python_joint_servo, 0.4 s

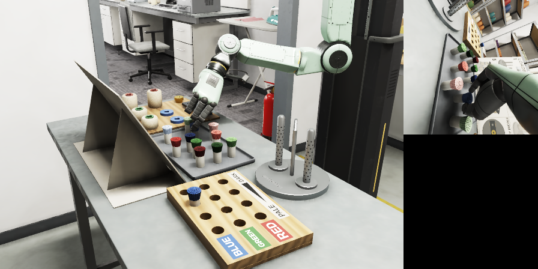R joints 36 -9 111 36 -73 -94, 493 -157 61, 37 -32 -87, 68 73 2, 19, tips 20 30 149, 20 84 150, 8 52 89, -13 49 79. Torso joints 774. Camera 1148 751 504, -55 -74 -40, -79 61 -2
arm.servo_j([0.627, -0.150, 1.940, 0.636, -1.267, -1.647])
arm.gripper.move(0.019)
arm.move_thumb(0.020, 0.030, 0.149)
arm.move_index(0.020, 0.084, 0.150)
arm.move_middle(0.008, 0.052, 0.089)
arm.move_ring(-0.013, 0.049, 0.079)
torso.move(0.774)

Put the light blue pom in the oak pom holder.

arm.servo_j([0.627, -0.151, 1.929, 0.638, -1.256, -1.654])
arm.gripper.move(0.010)
arm.move_thumb(0.019, 0.036, 0.149)
arm.move_index(0.020, 0.077, 0.150)
arm.move_middle(0.007, 0.053, 0.089)
